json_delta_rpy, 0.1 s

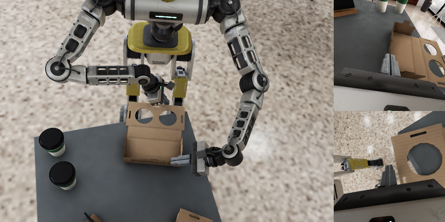R 273 30 -7, 0 50 -87, 100 -5 -3, 0. L 557 55 50, -6 -85 -53, -100 6 2, 2. Base. Camera 946 -73 1085, -50 8 -86, 0 100 9

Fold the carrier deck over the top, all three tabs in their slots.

{"right": {"position": {"x": 3.6, "y": -0.3, "z": 0.6}}, "left": {"grip": 0.00}}
